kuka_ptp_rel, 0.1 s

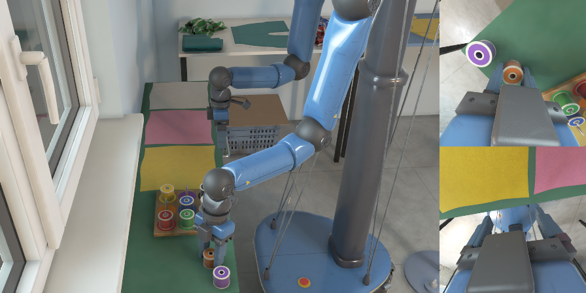R joints -28 -1 104 0 -103 28, 386 -52 816, 0 0 -100, 0 -100 0, 94. L joints 33 9 85 -2 -86 12, 447 461 775, 10 10 -99, 70 -71 -1, 40. Torso joints 703. Base. Camera 480 1312 1682, -5 -83 -55, -100 7 0

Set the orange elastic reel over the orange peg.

L: PTP_REL {A1 -0.02, A2 0.00, A3 1.57, A4 0.00, A5 -1.57, A6 -0.03}
L: GRIP(37.3)
